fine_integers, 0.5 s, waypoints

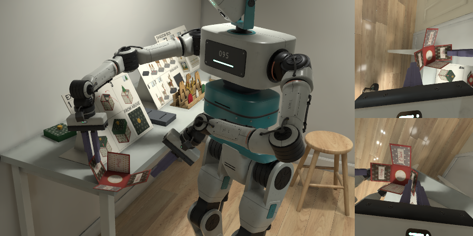R 584 -165 78, -9 8 -99, 69 -71 -12, 15. L 433 -9 46, 45 -46 -77, 53 -55 64, 0. Base. Camera 1179 1036 802, -58 -72 -39, -79 62 3
58382,-16471,7837,-28060,-11410,743,1501,43313,-943,4624,22965,9296,3400,0,0,0,0

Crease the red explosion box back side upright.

58411,-16468,7789,-28055,-11412,742,6209,43326,-939,4611,22967,9299,3399,0,5,0,0
